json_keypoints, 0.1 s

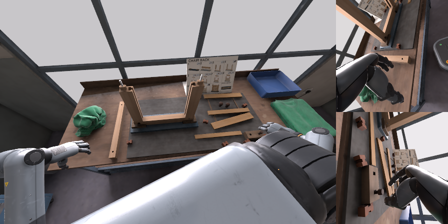R 153 -716 98, 38 -43 -82, 87 46 17, 18, tips 17 22 123, 26 71 125, 6 44 75, -13 40 67. L 407 317 176, 3 22 -97, -48 86 18, 80, tips 17 1 123, 28 -94 125, 6 -95 125, -17 -95 121. Base. Head -24 55. Camera 116 -29 742, 52 -23 -82, -41 -91 0
{"right": {"points": [107.1, -664.6, 196.5, 136.2, -725.3, 95.3, 169.7, -707.7, 101.7], "thumb": [16.7, 22.4, 123.5], "index": [25.7, 70.6, 125.1], "middle": [5.6, 43.8, 75.0], "ring": [-13.1, 40.3, 66.9]}, "left": {"points": [402.6, 289.9, 292.5, 382.9, 359.6, 184.6, 430.3, 273.9, 166.6], "thumb": [16.9, 1.4, 123.5], "index": [27.9, -94.4, 125.1], "middle": [5.6, -95.0, 124.6], "ring": [-16.9, -95.0, 121.2]}, "base": [0.0, 0.0, 0.000], "head": [-0.418, 0.960]}

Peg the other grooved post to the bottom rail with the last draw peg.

{"right": {"points": [107.8, -664.4, 182.9, 137.3, -724.8, 81.7, 170.7, -706.9, 88.1], "thumb": [16.8, 21.9, 123.4], "index": [25.9, 70.1, 125.5], "middle": [5.6, 43.8, 75.1], "ring": [-13.2, 40.3, 67.1]}, "left": {"points": [403.0, 289.8, 292.5, 383.1, 359.7, 184.7, 430.8, 273.6, 166.6], "thumb": [17.0, 1.4, 123.4], "index": [28.0, -94.4, 125.0], "middle": [5.6, -94.9, 124.5], "ring": [-16.9, -95.2, 121.2]}}
